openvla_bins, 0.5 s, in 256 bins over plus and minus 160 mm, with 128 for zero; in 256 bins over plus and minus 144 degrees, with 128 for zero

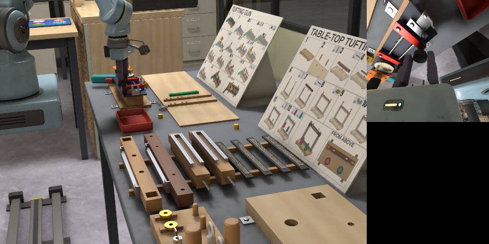R -191 -143 1516, 4 94 33, -27 33 -91, 32. Base. Camera 1218, -4 -94 -33

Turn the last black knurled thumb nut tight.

139 126 130 126 80 111 115 128 128 128
